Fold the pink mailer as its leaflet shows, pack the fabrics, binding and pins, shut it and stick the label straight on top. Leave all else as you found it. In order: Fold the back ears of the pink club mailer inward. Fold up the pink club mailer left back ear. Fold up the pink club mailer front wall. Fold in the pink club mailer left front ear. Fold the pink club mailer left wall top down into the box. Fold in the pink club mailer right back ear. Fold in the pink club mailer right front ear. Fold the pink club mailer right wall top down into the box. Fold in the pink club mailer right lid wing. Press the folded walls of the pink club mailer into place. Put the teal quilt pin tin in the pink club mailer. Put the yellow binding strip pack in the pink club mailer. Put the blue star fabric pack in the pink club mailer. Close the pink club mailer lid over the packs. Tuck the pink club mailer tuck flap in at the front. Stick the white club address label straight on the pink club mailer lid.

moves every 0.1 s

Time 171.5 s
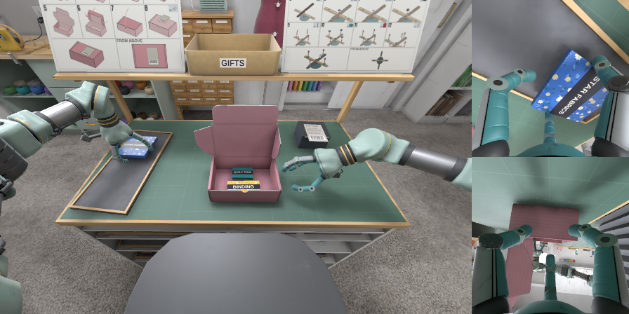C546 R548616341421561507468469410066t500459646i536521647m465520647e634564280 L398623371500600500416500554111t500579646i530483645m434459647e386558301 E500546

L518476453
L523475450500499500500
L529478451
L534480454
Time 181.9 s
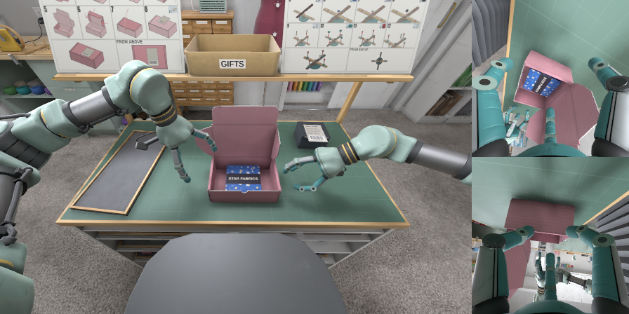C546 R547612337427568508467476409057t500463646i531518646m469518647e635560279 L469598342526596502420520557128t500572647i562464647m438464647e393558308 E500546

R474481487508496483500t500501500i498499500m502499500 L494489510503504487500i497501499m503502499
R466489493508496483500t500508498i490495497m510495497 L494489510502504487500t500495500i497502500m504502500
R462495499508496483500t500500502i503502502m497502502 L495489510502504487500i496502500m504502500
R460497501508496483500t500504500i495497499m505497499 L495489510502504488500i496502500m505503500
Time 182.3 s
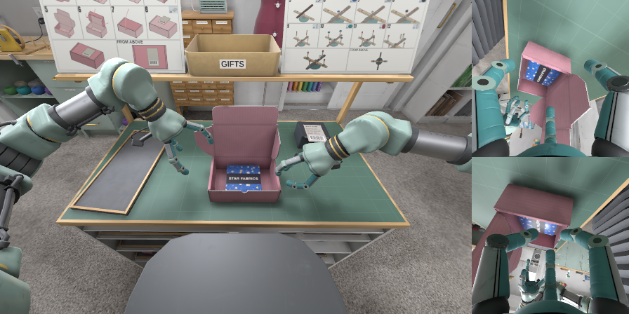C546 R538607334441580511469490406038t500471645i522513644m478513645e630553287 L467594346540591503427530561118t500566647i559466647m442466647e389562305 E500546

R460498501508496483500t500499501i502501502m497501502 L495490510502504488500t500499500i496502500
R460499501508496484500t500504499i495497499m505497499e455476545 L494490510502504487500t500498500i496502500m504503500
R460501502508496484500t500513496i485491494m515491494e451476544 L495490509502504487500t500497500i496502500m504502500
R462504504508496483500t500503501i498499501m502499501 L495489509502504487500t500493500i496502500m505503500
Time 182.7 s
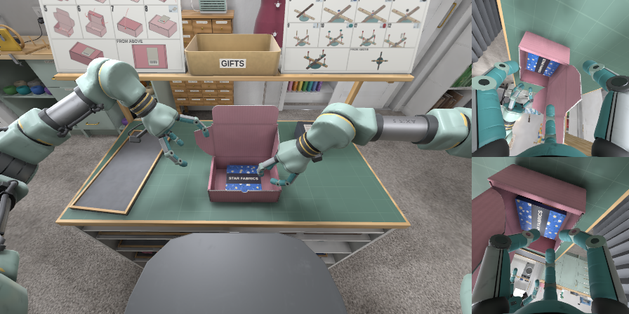C546 R527607335454587516472503404035t500472645i521512645m479512645e617545302 L466591349552586503433538564110t500564647i555468647m447469647e387565302 E500546

R467511507508496483500t500501502 L495489510502504487500t500497500i496503500
R474520511508497484500t500499501i501501501m499501501 L494489510502504487500t500494500i496503500m505503500
R482531518506497487500t500508497i490494496m510494496 L494490510502504487500t500498500i496503500
R488538521504498491500t500502500i499499500m502499500 L495490510502504487500t500494500i496502500m505503500
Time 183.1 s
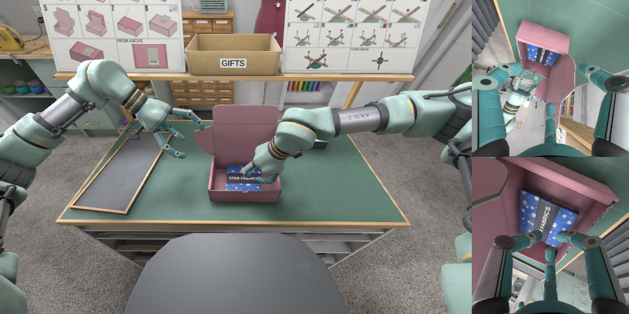C546 R517613339472593523479517404022t500479645i515509644m485509644e600541313 L465587353565576502444546569097t500558647i550472647m452473646e386567300 E500546

R493535517t500504499i496498499m504498499 L496490510502504487500t500498500i496502500
R497526510t500496502i507504503m493504503 L496491509502504487500t500494500i496502500m505503500
R500517504 L496490509503504487500t500498500i496502500
R501513501 L496490509503504488500t500494500i496502500m504503500
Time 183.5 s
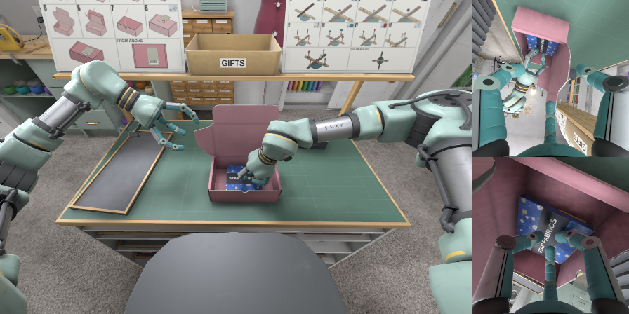C546 R515624344476594524480519404024t500479646i517510645m483510646e595547317 L463584357576565500455552572087t500553647i545474647m457475646e386570299 E500546

R501512501m497502501 L495490510503504488500t500497500i496502500m503502500
R500513501 L495491510502504488500t500493500i496503500m504502500
Ri504502502 L495492511502504487500i496503500m504502500
R500509500i508504505 L496492511502504487500t500495500i496503500m504502500
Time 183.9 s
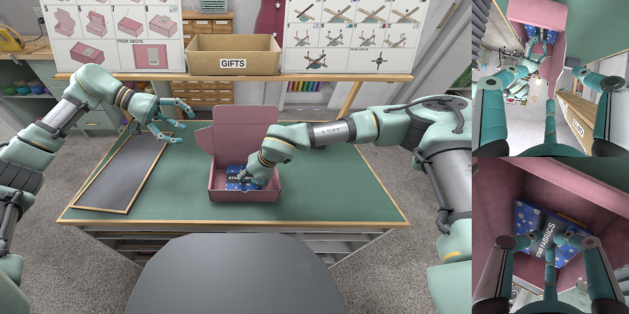C546 R515626345476594524480520404023t500477646i512507641m481511646e595549318 L462581361584554498466556576076t500547647i541477647m461478647e387572300 E500546

Ri511506507 L498492512502504487500t500495500i496502500m504502500
Ri514508508 L501492511502504487500t500495500i495502500m504502500
Ri516510508 L504493511502504487500t500495500i495502500m504502500
Ri519511509 L507495510502504487500t500495500i496502500m504502500
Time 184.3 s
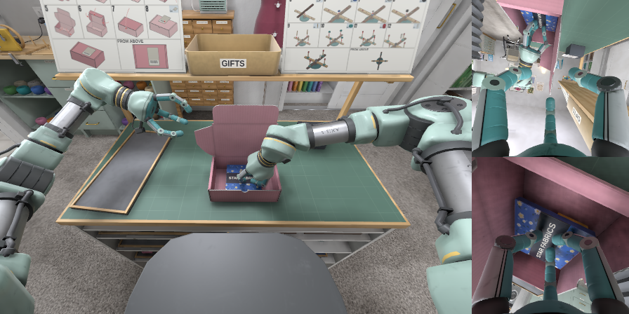C546 R515626345476594524480520404022t500477646i510506641m481511646e595549318 L462578364591541495478558578066t500541647i536479647m465480647e390575302 E500546

Ri521512510 L512496509502504488500t500495500i496503500m504502500
Ri523513510 L519497508502504489500t500497499i497502499m503502499
Ri525514510 L535498509t500490498i488507497m512507497
Ri526515509 L551499511500501496500t500498500i498501500m501501500
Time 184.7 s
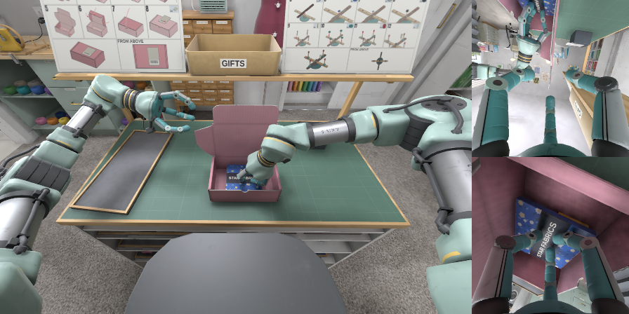C546 R515626345476594524480520404023t500477646i511506642m480511646e595549318 L466577367595530492488559580057t500536646i532482646m469482646e396578306 E500546

Ri528516509 L563499509t500495499i494504499m506503499e538511521
Ri529517509 L565499505t500503501i503498502m495497502
Ri531518509 L548499501i503498501
Ri533519509 Lm496498501
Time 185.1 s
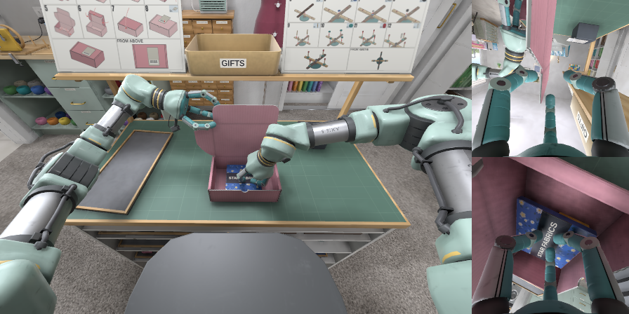C546 R514626345476594525480520404023t500477646i512507643m480511646e594549317 L487577370596528491490559580051t500533646i529483647m471483647e407581312 E500546

Ri534519509 Lt500502500i502499500
Ri535519509
Ri535520508
Ri536520508
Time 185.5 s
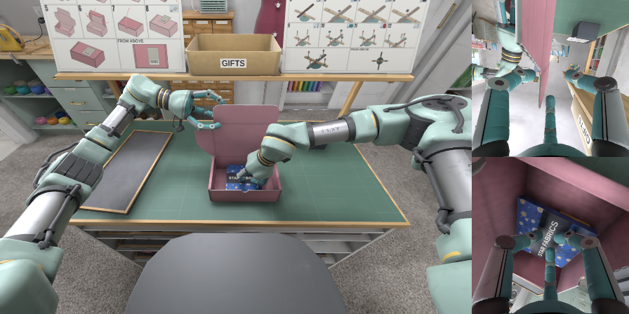C546 R514625345475594525480520404024t500477646i514508644m480511646e595549318 L489577370596528492490559580054t500535646i530482647m470483647e408581312 E500546

Ri536521507
Ri537521507 L502499500
Ri538521507 L503499500
Ri538521507
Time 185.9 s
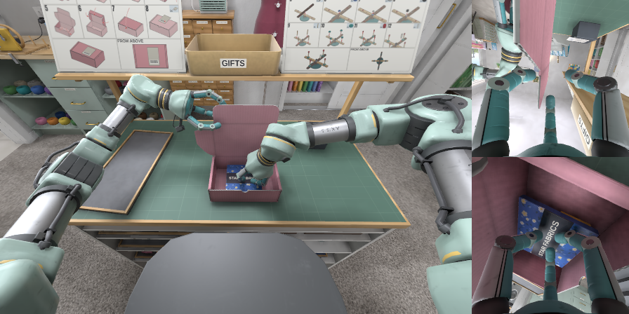C546 R514625345475594525480520404025t500477646i515509644m480511646e595549318 L489577370596528492490559580054t500535646i530482647m470483647e408581312 E500546

Ri538522506
Ri539522506
Ri540522506
hold
Ri540522506
R505512497 L502498499507502500500t500499500i499501500m501501500
R505513497i540522506 L502496498520504499500t500492498i490506497m510506497
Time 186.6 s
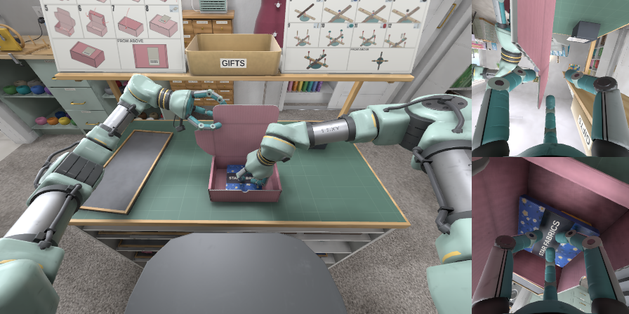C546 R514625346475594525480520404026t500477646i516509644m480511646e595549318 L489577370596528492490558581054t500535646i530482647m470483647e408581312 E500546

R505514496i541522505 L502494493536505498500t500497500i497502500m503502500
L501493486550504498500t500496500i497501500m503501500
L500494480558502500500t500498500i497501500m503502500
Ri542522506 L500496477560500503500t500490497i487508495m513507495
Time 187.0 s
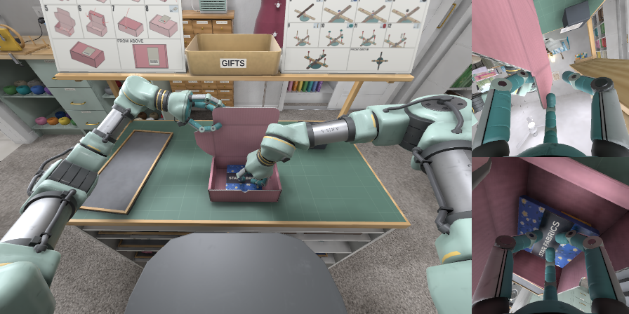C546 R514625346475594525481520404026t500477646i515509643m480511646e595549318 L489575367596528501495514599044t500530646i526483646m474487646e404585308 E500546

L502498477558498506500t500484494i479514490m522511490
L503501479555497508500t500487495i480515490m521507491
R505513497i542523506 L504505482553496511500t500507503i504502501m496493503e483519476
L505509485552496513500i511498504m490487506e485516478
